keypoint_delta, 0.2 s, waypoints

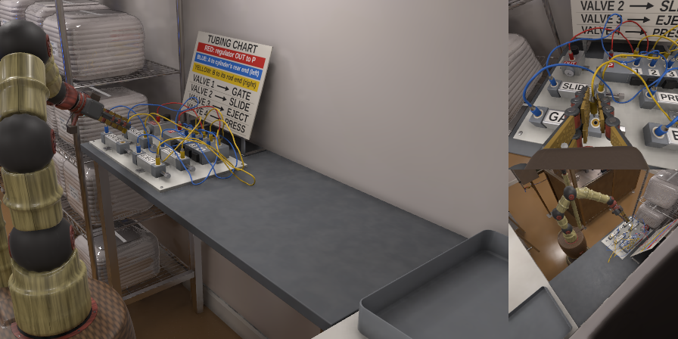R -425 530 1632, 54 56 62, 76 0 -65, 12. Camera 635, 0 39 92, 100 0 0

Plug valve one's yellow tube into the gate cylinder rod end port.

R502510500504500497496500503
